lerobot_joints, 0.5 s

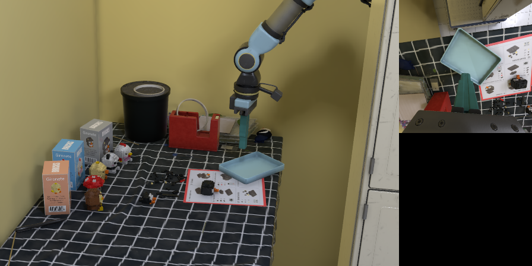R joints 6 32 2 113 -1 35 8, 647 -171 68, 1 0 -100, 22 98 1, 0. Torso joints 581. Camera 528 1479 801, 13 -91 -39, -99 -15 3
{"j1.pos": 6.2, "j2.pos": 32.1, "j3.pos": 1.5, "j4.pos": 112.7, "j5.pos": -0.9, "j6.pos": 34.5, "j7.pos": 8.3, "grip.pos": 0, "t1.pos": 580.8}

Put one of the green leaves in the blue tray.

{"j1.pos": 13.0, "j2.pos": 32.5, "j3.pos": 2.6, "j4.pos": 111.8, "j5.pos": -1.8, "j6.pos": 35.2, "j7.pos": 0.0, "grip.pos": 27, "t1.pos": 580.8}
